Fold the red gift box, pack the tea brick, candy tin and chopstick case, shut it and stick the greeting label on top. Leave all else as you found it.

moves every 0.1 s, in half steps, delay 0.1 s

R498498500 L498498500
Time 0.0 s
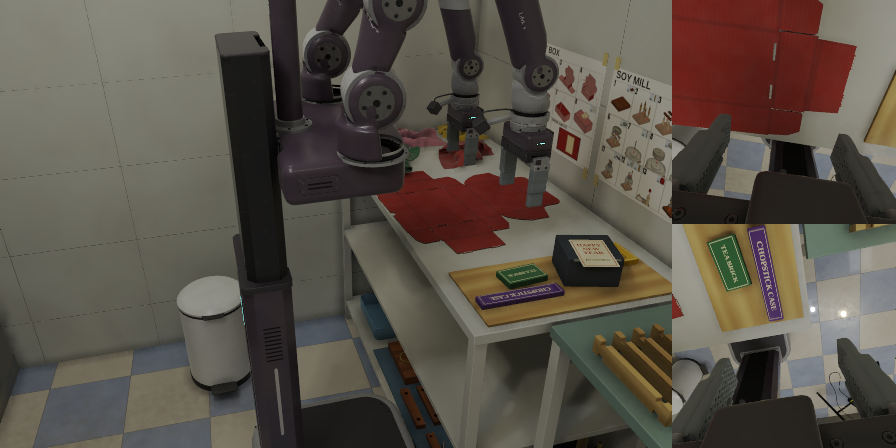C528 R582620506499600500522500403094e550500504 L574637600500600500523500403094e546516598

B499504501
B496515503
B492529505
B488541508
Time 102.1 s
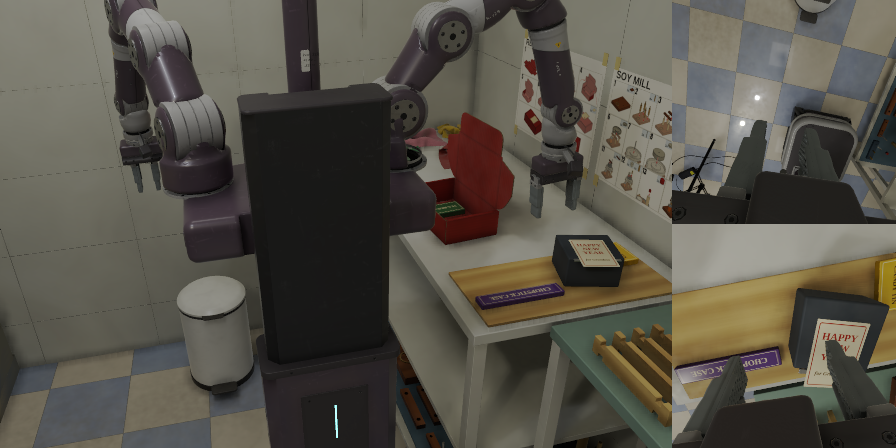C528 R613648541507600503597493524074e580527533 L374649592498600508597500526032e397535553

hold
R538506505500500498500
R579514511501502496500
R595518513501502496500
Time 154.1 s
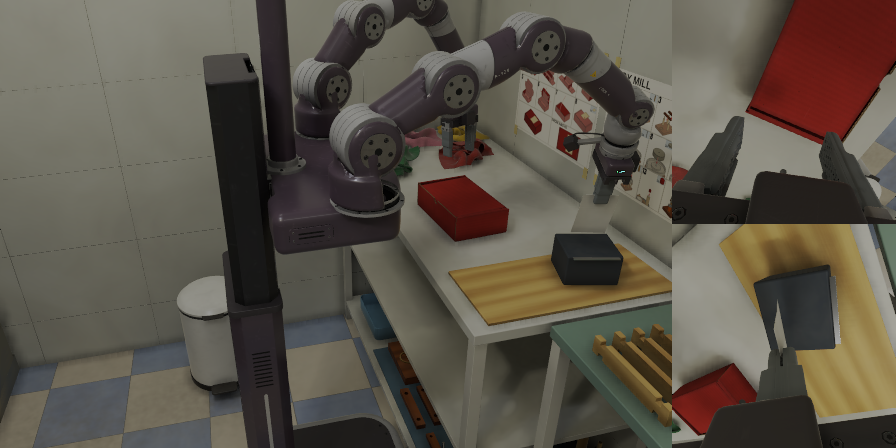C528 R635639535502596527492527404000e578547501 L581649639503600494415500447072e540542613

hold
hold
B499504500
B497514500
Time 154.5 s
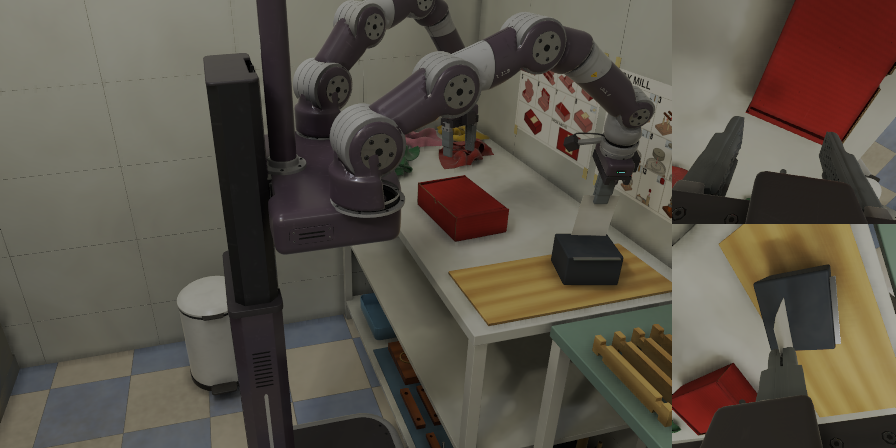C528 R635640536502596527492527404000e578547502 L581649640503600494415500447072e540542613

B493528500
B490542501
B488551502
B487555502
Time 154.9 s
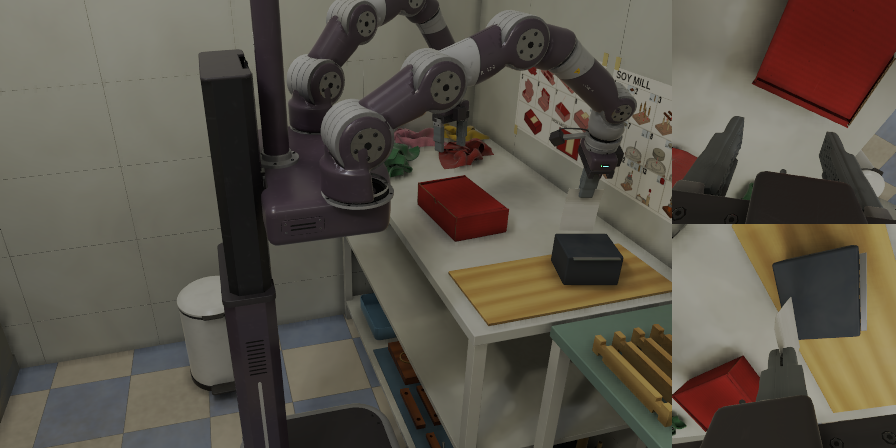C528 R629640548502596528492528404000e573547512 L574649652503600495415500447072e535542624

B487554501
B488548501
B491537501
B495523500
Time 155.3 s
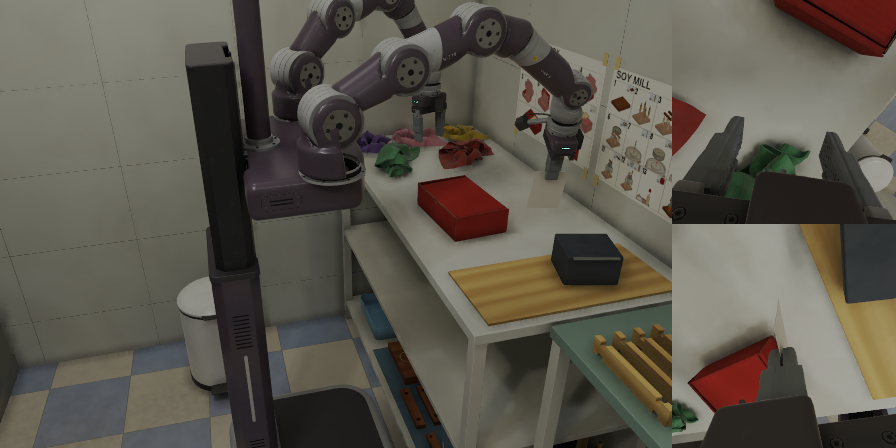C528 R619639570502596527493527404000e562548533 L563649674503600494416500446072e525542645

hold
hold
hold
hold
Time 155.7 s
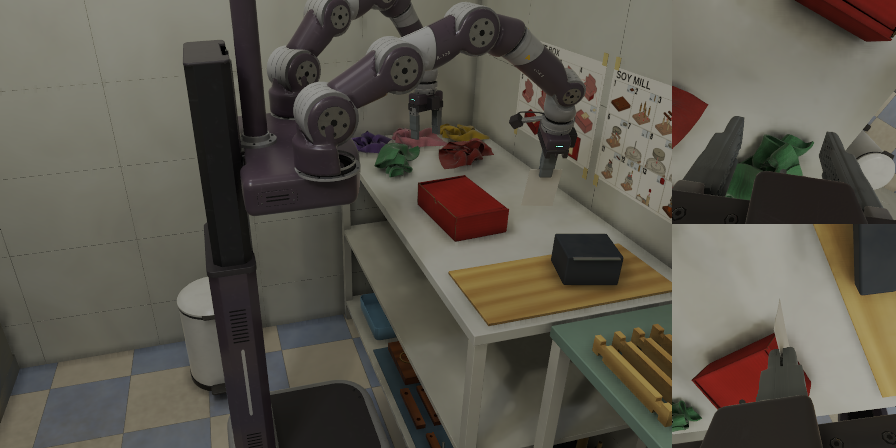C528 R618640572502596528493528404000e560548538 L563649676503600495416500446072e522541650

hold
hold
hold
hold
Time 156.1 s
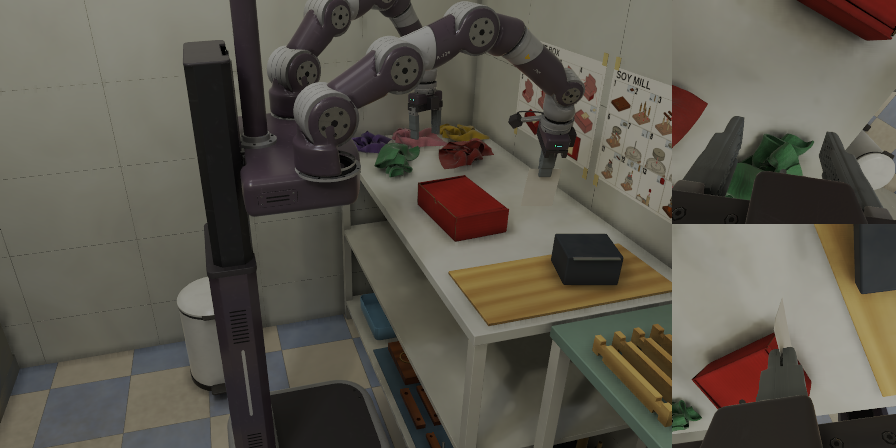C528 R617639573502596527493527404000e560547539 L562649677503600494416500446072e522542650

R480500525505528497500
R460498557509556493500
R448496569509566493500
R448496567509566493500
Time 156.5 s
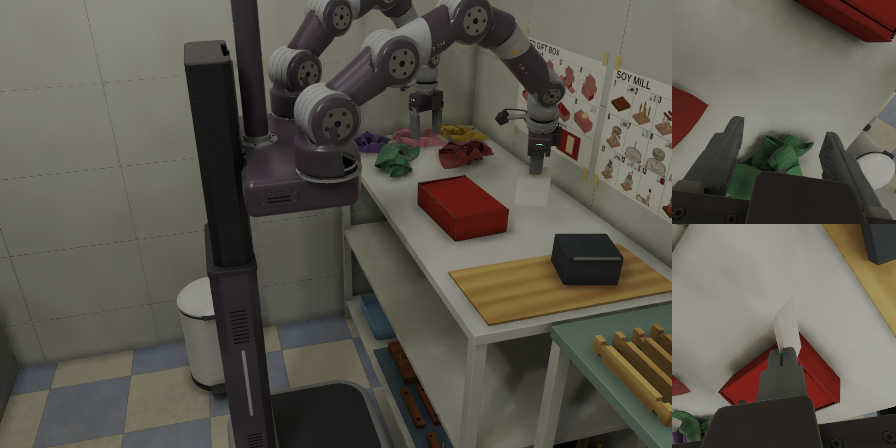C528 R612640581512595529469531410000e556543542 L562649676503600494416500446072e522542650

R453498562509564493500
R458498557509562493500
R460498551507556495500
R463498545506550497500
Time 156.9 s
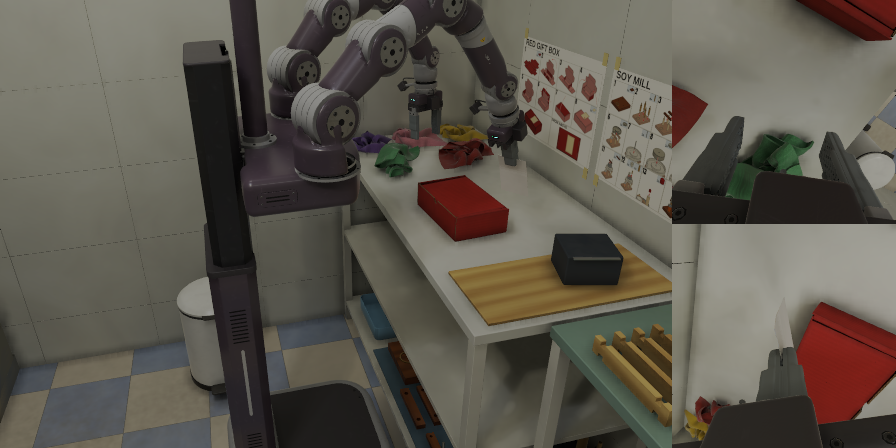C528 R602640594530592524433538436000e546536552 L562649677503600494416500446072e522542650

R463498545506548497500
R459502549507550493500
R454504556509550491500
R449514563507536493500
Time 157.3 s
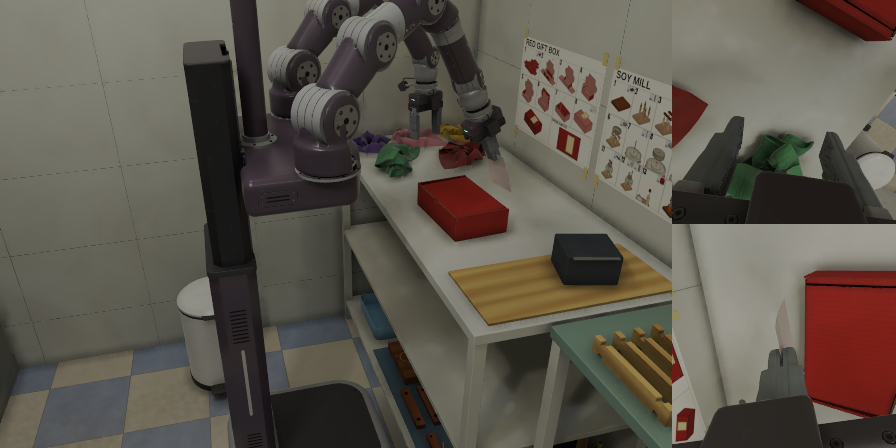C528 R594641605540590515417543465000e538537561 L562649677503600494416500446072e522542650

R444526567
R459522547
R484508516
hold
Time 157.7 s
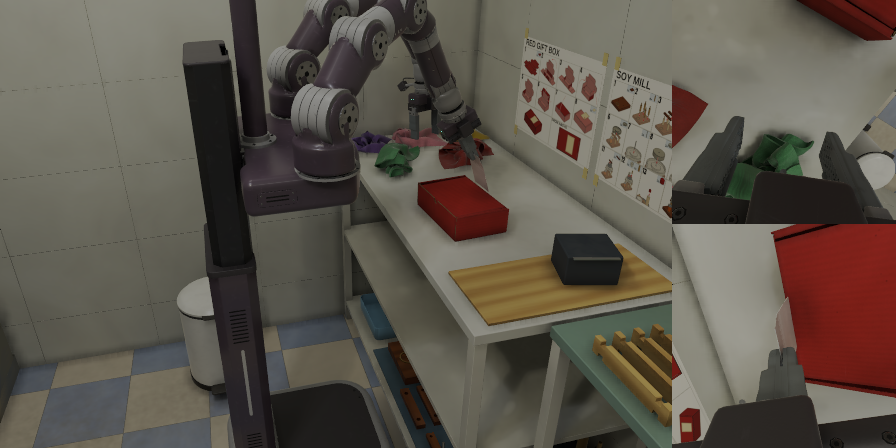C528 R584645617544589512414545475000e531543571 L562649677503600494416500446072e522542650

R499498496502500500500
hold
hold
R488498496500498500500
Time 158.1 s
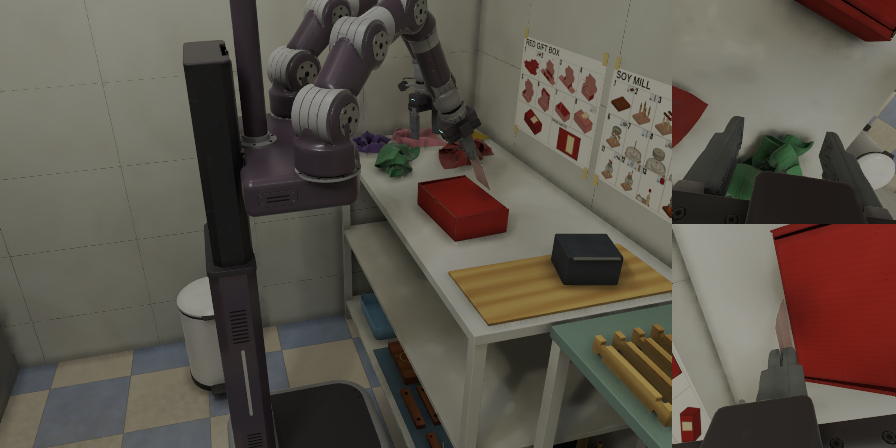C528 R585645617543589513414545476000e531543571 L562649677503600494416500446072e522542650

R480502495500496500500
R486518496
R493534495
R483532492
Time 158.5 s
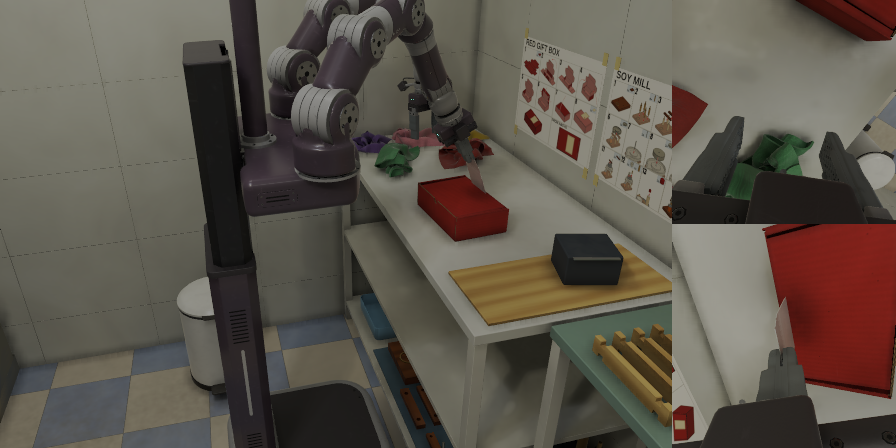C528 R582648617543589513415545474000e530544571 L562649677503600494416500446072e522542650

R467526489500500502500
R462526486499500504500
R462532486499500506500
R463542487
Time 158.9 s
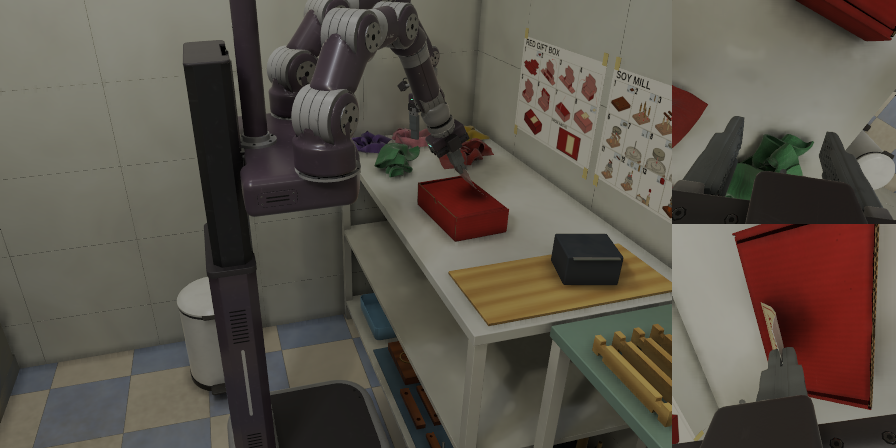C528 R576655615541590513414543474000e526550569 L562649677503600494416500446072e522542650

R469550490499500504500
R479548491499500506500e494544499 Le502500500
R485542494499500506515e500538500 Le502498502
R485528494497500508500e504522503
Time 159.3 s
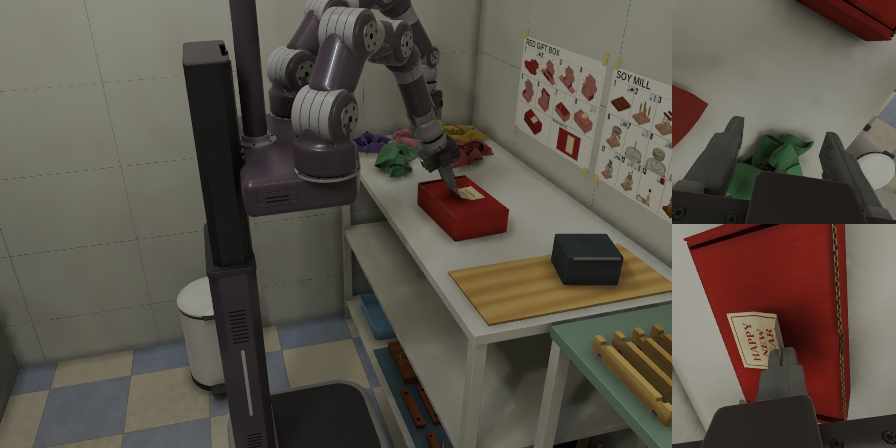C528 R570665613538592512412540474000e524558568 L562649677503600494416500446072e522542650

R485516492496500512533e511506508 Le500502502
R483510492493500521500e524494516 Le498504500
R479508489492500531525
R477504491491500535500
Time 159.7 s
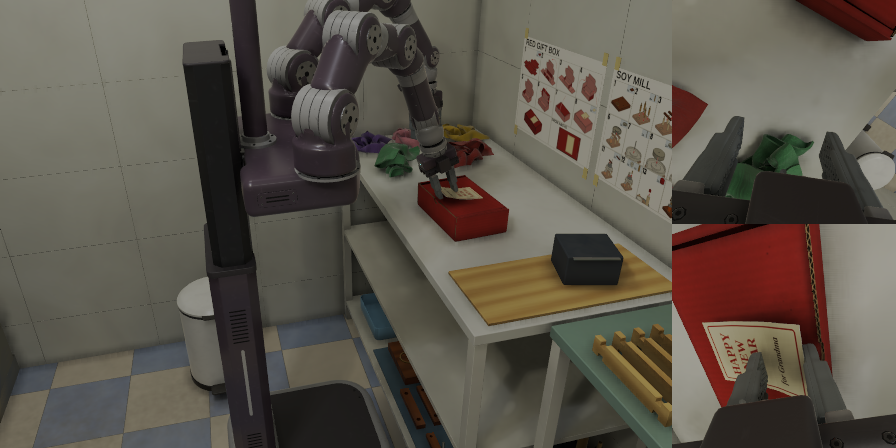C528 R567669612527596507408528472050e526561570 L562649677503600494416500446072e522542650

R479500493492498531500
R486498496495498520500
hold
hold
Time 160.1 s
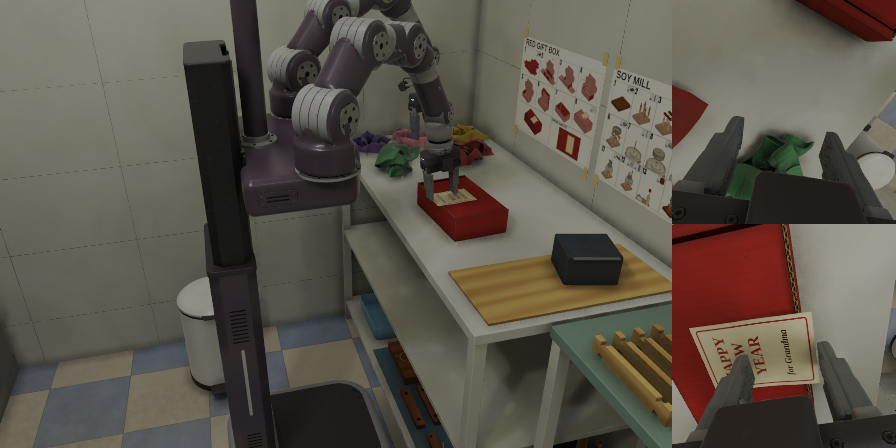C528 R564669611509600503405509471060e531560572 L562649677503600494416500446072e522542650

hold
R522492503497500508480
R547490511496500514460
R555496514496502512467
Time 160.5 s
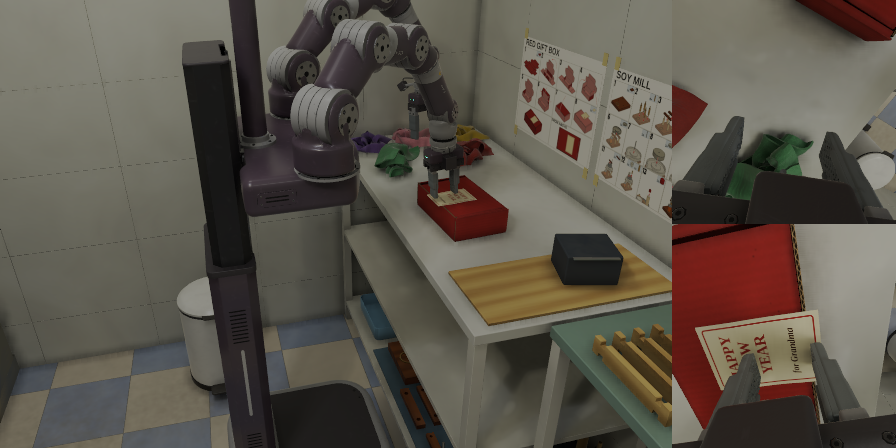C528 R567668612505600501405505470033e533561572 L562649677503600494416500446072e522542650

R549506511499500508490
R533512507499500504500
R520514503500500502500
R508514501
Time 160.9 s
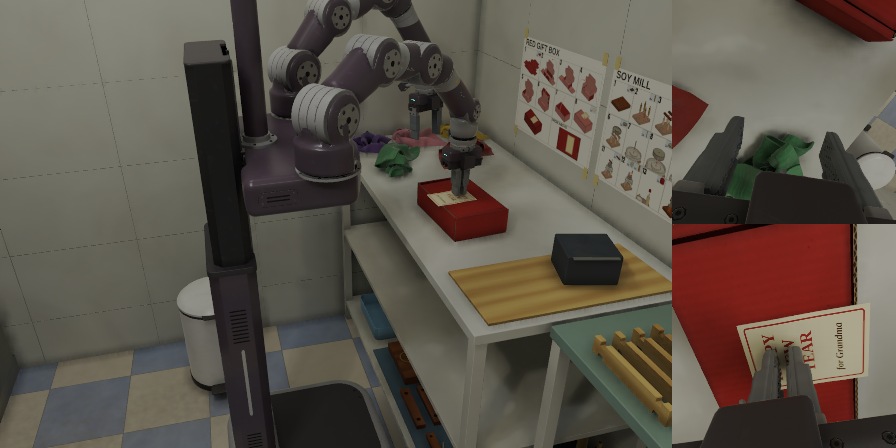C528 R576671615499600499404498471010e540571573 L562649677503600494416500446072e522542650

R500512498
R498506498
R498504498
R498494498
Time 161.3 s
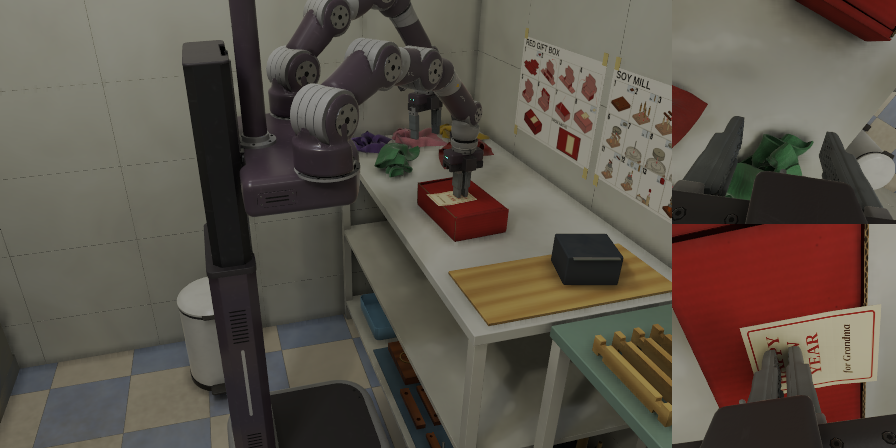C528 R577672615499600500404499471010e541574573 L562649677503600494416500446072e522542650

R498482498500500500535
R498480498
R496488497500500500540
R496496497500500500533
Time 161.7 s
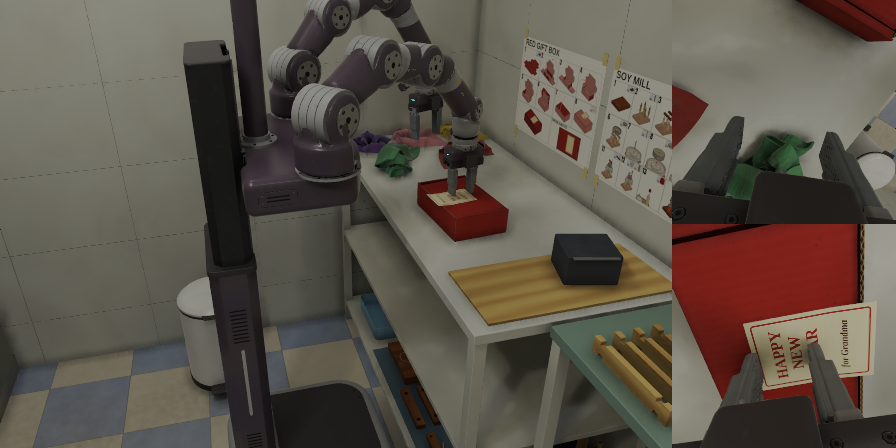C528 R577670615499600500404499471052e540571573 L562649677503600494416500446072e522542650

R498500498
R500506498
R500512498
R498514498
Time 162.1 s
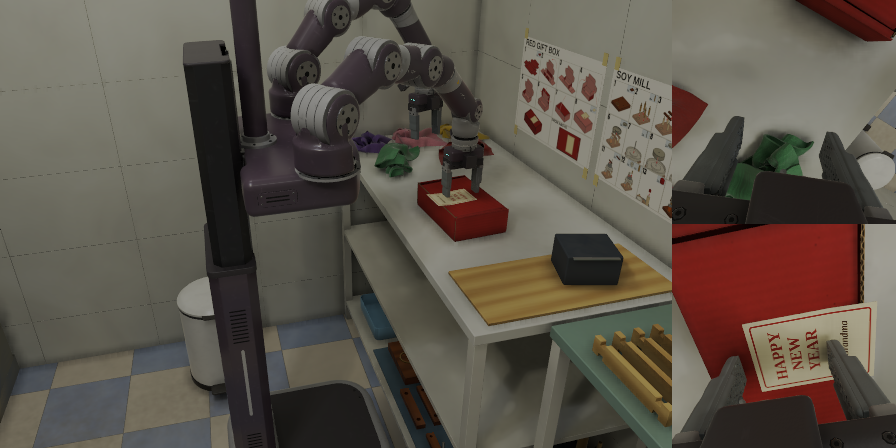C528 R577671615499600500404499471076e541572573 L562649677503600494416500446072e522542650

R496512497500500500500
R496508497
hold
hold
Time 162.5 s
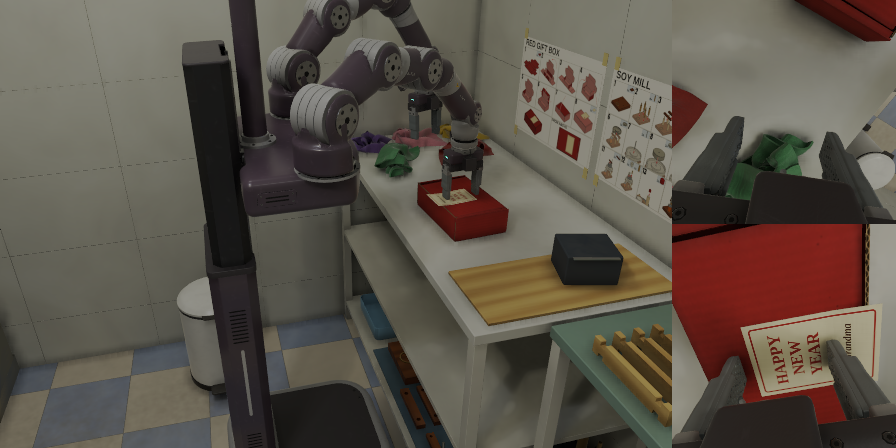C528 R577672615500600500404500471076e541574573 L562649676503600494416500446072e522542650

R497466494500500498500
R494426487503500494504
R489416462503500494500
R481430431500500498505
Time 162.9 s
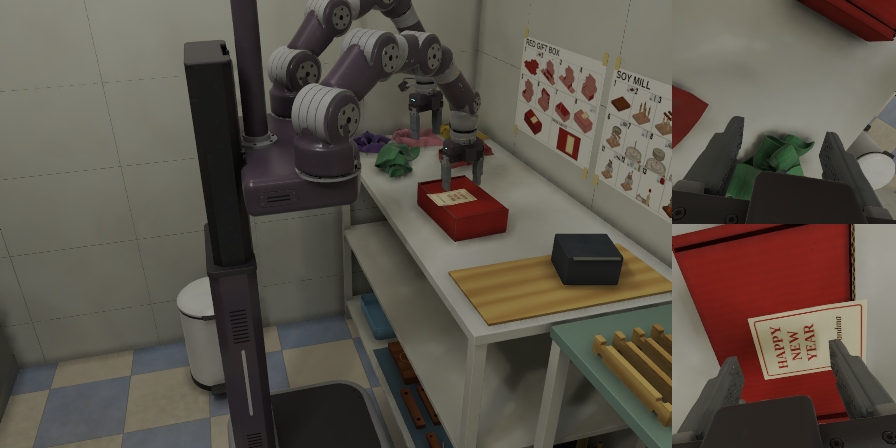C528 R577663614503600502404503471080e539565572 L562649677503600494416500446072e522542650

R478446412
R477458406498500500504
R477464404
R477464404498500502505
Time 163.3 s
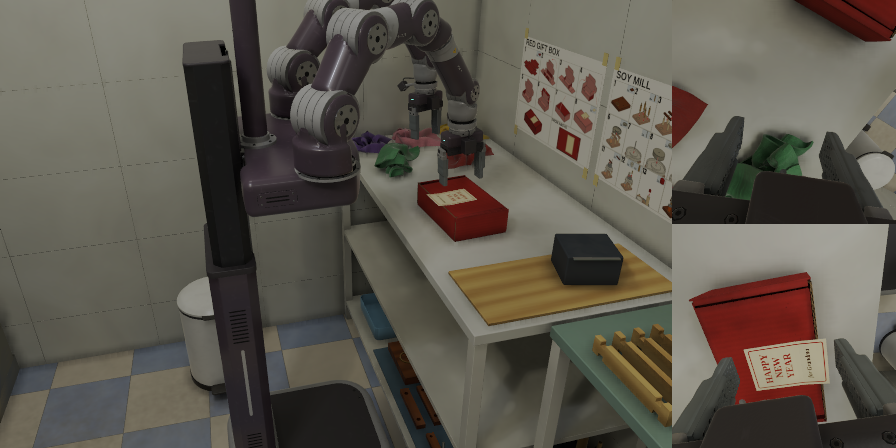C528 R573652595504600502404505471089e535547561 L562649677503600494416500446072e522542650

R477462402
R477464408
R484478441
R493492477
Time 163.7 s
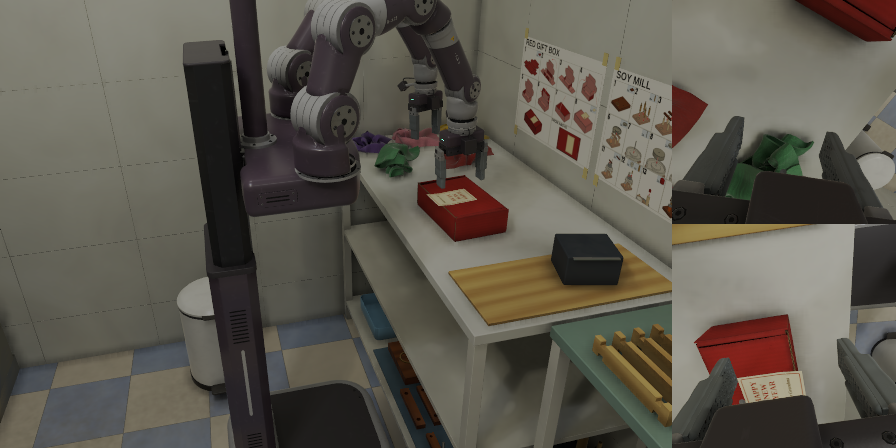C528 R568645577504600502404505471094e531535549 L562649677503600494416500446072e522542650

hold
hold
hold
hold
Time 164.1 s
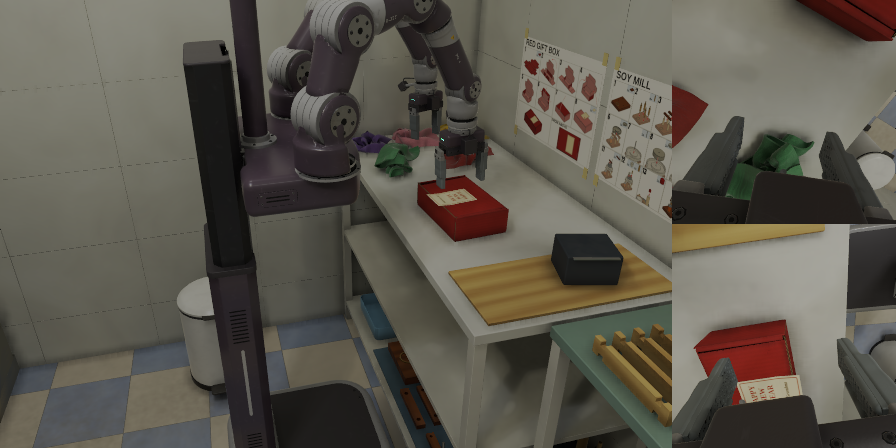C528 R568645576504600501404504471094e531533548 L562649677503600494416500446072e522542650

hold
R499498496
hold
hold
R495500505494466503500
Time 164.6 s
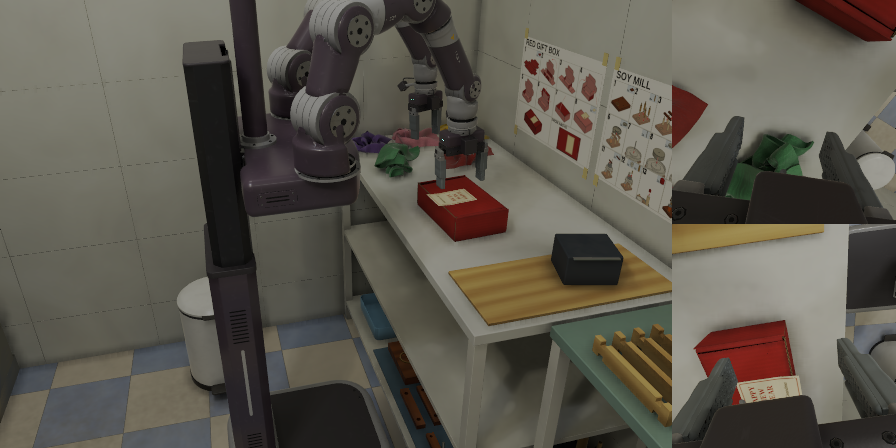C528 R568645576504600501404504471094e531533548 L562649677503600494416500446072e522542650

R490504513485430506500
R488506516481418507500
R489504519483418506500 L499498492498500500495
R490504517483416506500 L502502458493506495500
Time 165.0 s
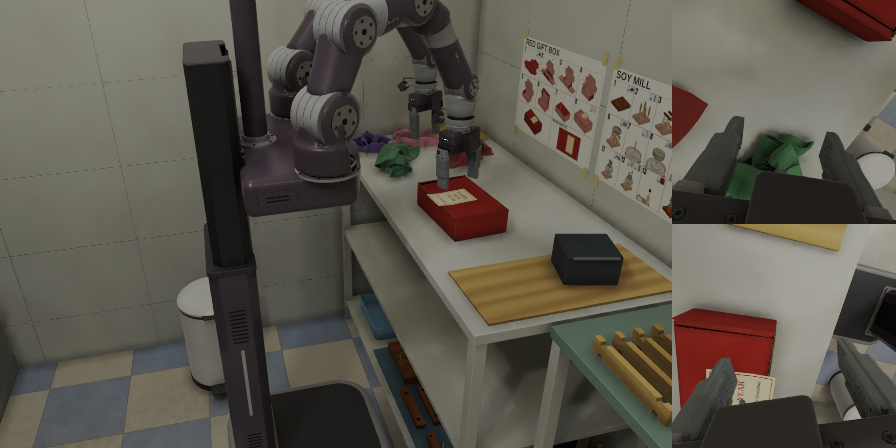C528 R567645578501600493424496435094e531536552 L562649677503600494416500446072e522542650

R490504515483416506500 L505506420485512492490
R490504515483418506500 L507508404481516491500
R492504517481418505500 L508510400479516491495
R493504519481418505500 L508510400477516489500
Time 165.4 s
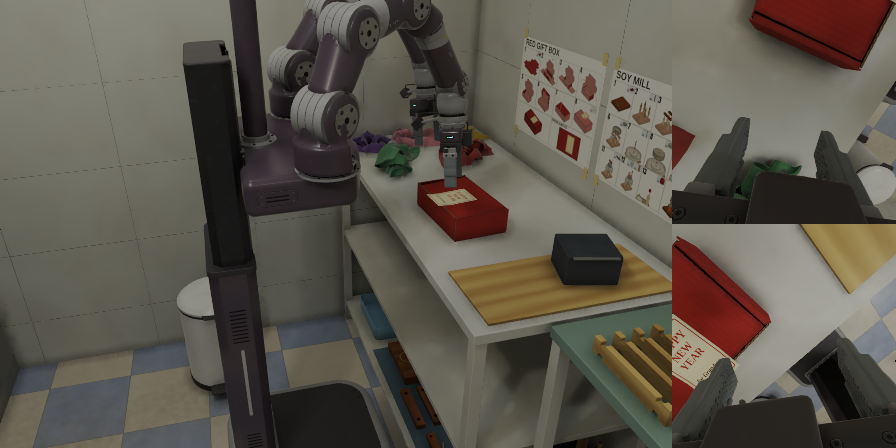C528 R565646582505598482478483404094e530538559 L563651663507599485412499453062e523540646

R493504521483418504497 L508510402477516489494
R495504522484418496500 L508510402477516489500
R497504522488418488497 L505516406479514489500
R497502524490418484500 L503542434485510492500
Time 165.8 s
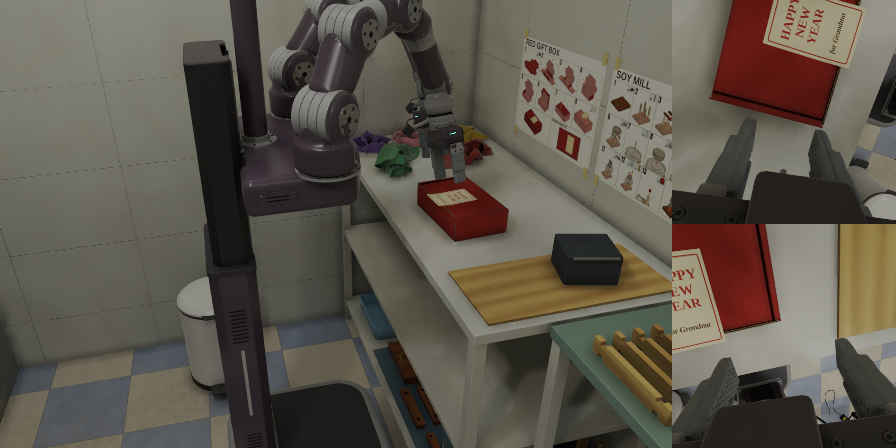C528 R564648587517595475538470412091e526541565 L566654642511594469407499464051e526542641

R496500526490418482497 L501564464
R498502528488418482500 L498560486496502499500
R496502528488418484500 L499542496
R494502529490418484500 L498530498
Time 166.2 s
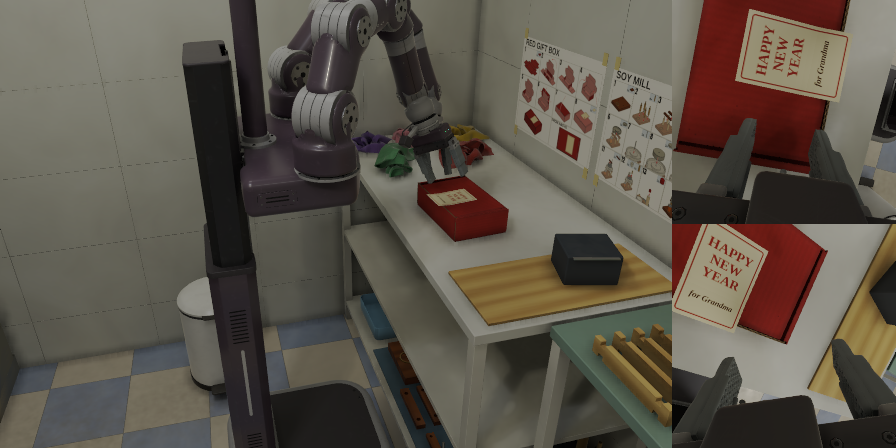C528 R564649593541590486578457453085e519540566 L566665633512592462405499469051e530551640

R492504527490420484495 L499522496
R492508529492424485500 L499512496
R489516535494432487500
R486540544495460491500
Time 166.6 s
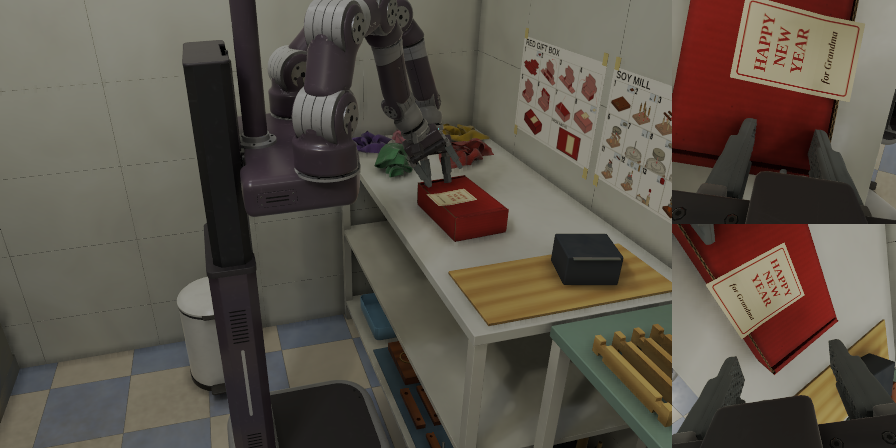C528 R563650599553585508584447508080e515542563 L566670633512591461405499469051e531555641

R485558548499486496500
R489542533 L498502500500500500500
hold
hold
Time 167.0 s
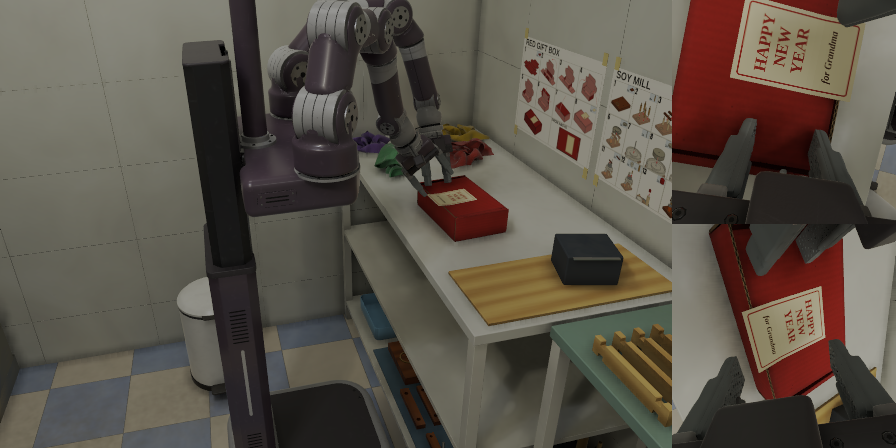C528 R560660608554583516579444525080e514552567 L566670633513591461405500469050e531555641

R500498498
hold
R502502500
R512518502 L498504498
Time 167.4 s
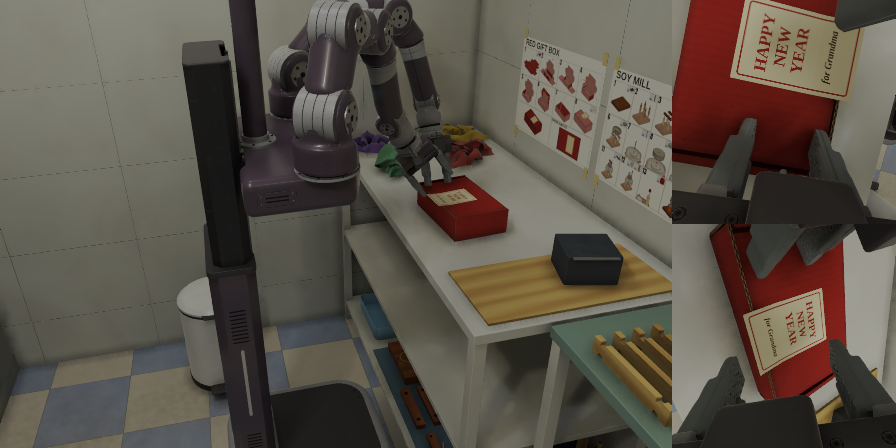C528 R560660608554583516579444525080e514552567 L566670633513591461405500469050e531555641

R522536501 L498506498
R524540503
R522532503
R518524504502500500500
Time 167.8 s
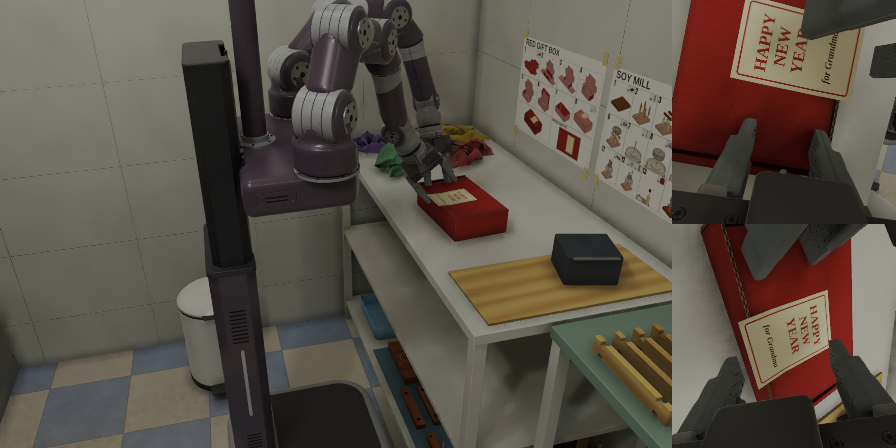C528 R564666609554583516579444525080e517559569 L566670633513591462405501469050e531556641

R514514504
R508498501
R502484498
R500476498
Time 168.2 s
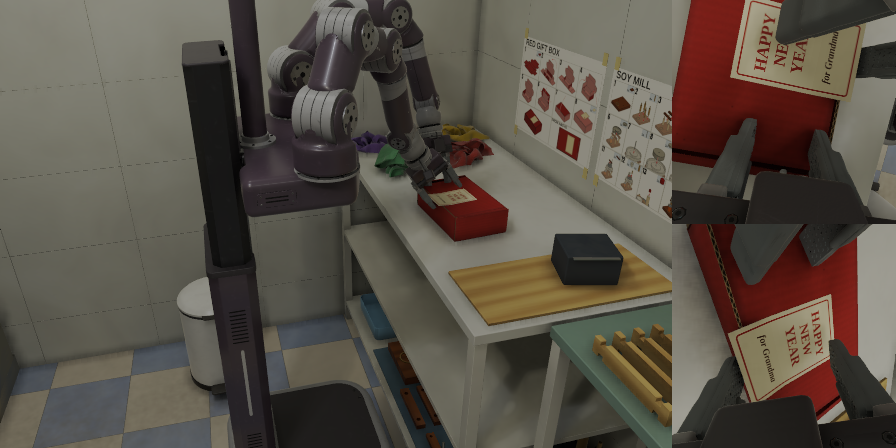C528 R567670610553583517579444524080e519562570 L566670633513591462405501469050e531556641

R500478498500500500485
R498486500
R498494500
hold
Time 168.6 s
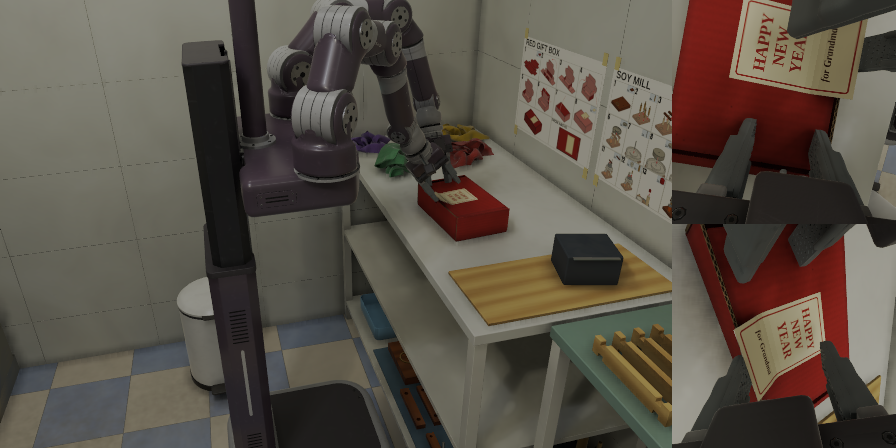C528 R567666610553583517579444524065e519558569 L567670633514591462405501469051e531556641

hold
hold
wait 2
R500500500
hold
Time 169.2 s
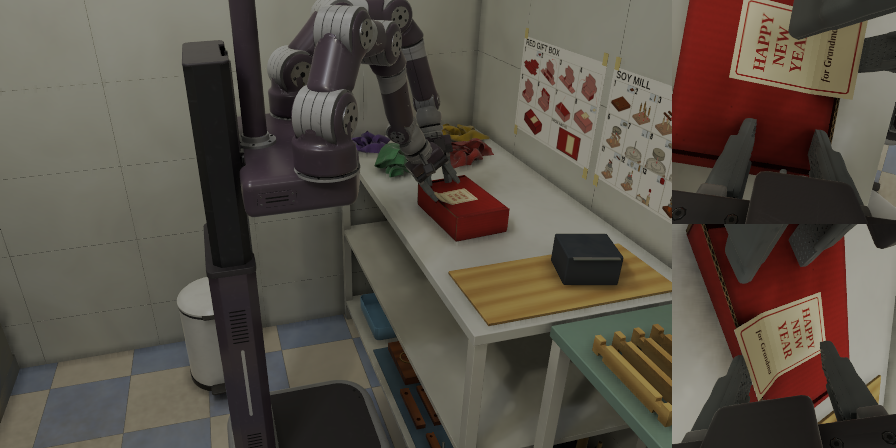C528 R566666610553583517579444524065e518558569 L567670633514591462405501469051e531556641

R498498500
hold
hold
R496502497501500496497
R492506497503500492500
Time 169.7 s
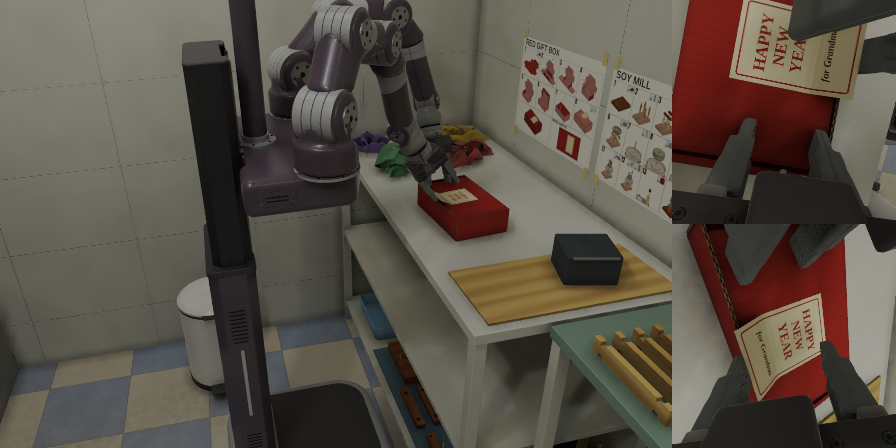C528 R566666610553583517579444524065e518559569 L567670633514591462405501469051e531556641

R490506497503500490497
R490506497503500490500
R486508496503500490497
R484510496503500492500
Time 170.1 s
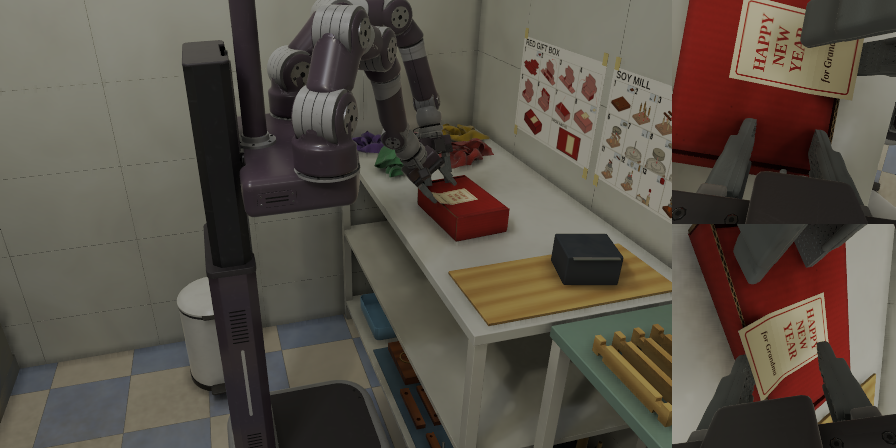C528 R565667610558579518576439523059e516562568 L567670633514591462405501469051e531556641

R488508496503500496497
hold
R498498498500500500497
hold
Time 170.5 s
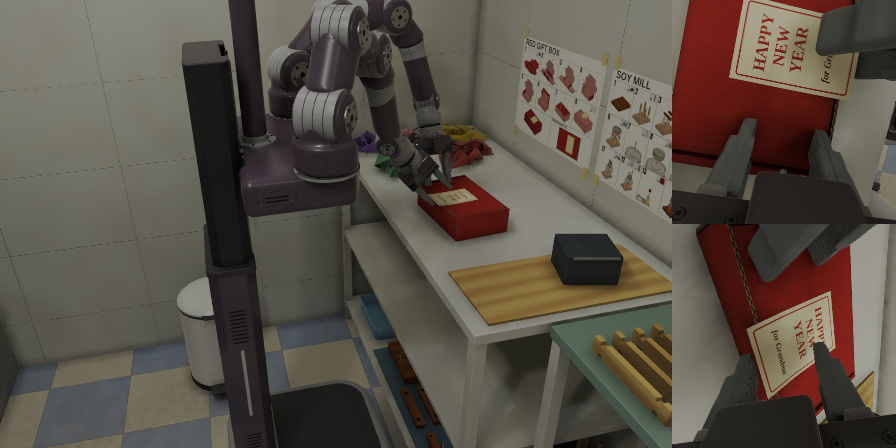C528 R563669609561577519573436522053e513564568 L567670633514591462405501469051e531556641

R502492498500500502497
R508484499497500504500
R510480501497500506497
R514480502499500508500
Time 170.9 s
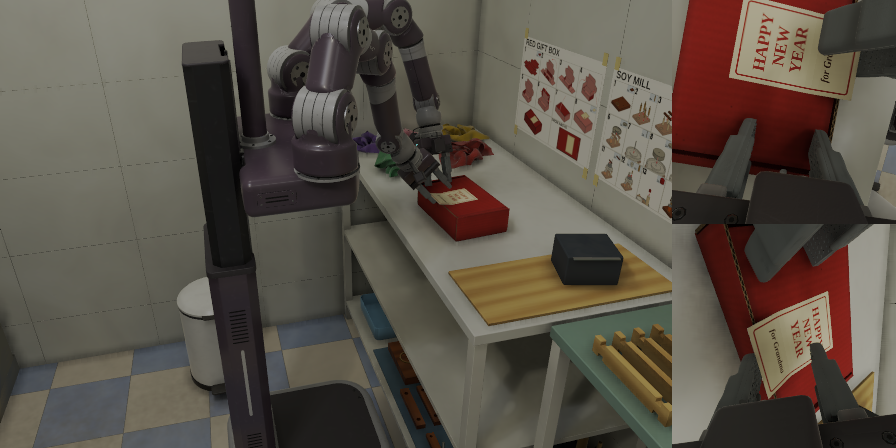C528 R563667610560578519574437523047e514562568 L567670633514591462405501469051e531556641

R512482502497500510497
R510484499496500512500
R504490499497500508497
hold
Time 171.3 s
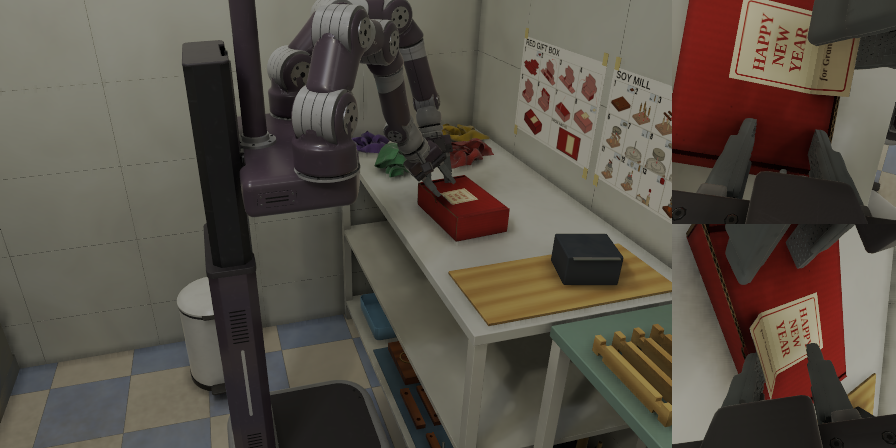C528 R566664610554582517579443524041e518557568 L567670633514591462405501469051e531556641

R498498500500500500497
hold
R500498498500500500497
hold
